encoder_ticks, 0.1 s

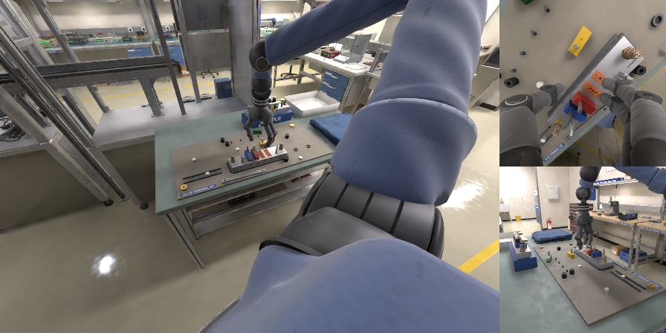R joints -10 121 -5 121 -61 18 -64, 529 -605 101, -1 0 -100, -98 -18 1, 63, tips 0 -44 176, 15 42 178, -15 42 178. Torso joints 596. Base. Head -48 44. Camera 109 -69 586, 48 -53 -70, -74 -67 0
1939,3422,1990,3424,1355,2251,1325,63,0,-44,176,15,42,178,-15,42,178,596,0,0,2048,1501,2548

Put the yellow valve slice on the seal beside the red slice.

1937,3438,1961,3391,1380,2261,1055,63,0,-44,176,15,42,178,-15,42,178,596,0,0,2048,1502,2548
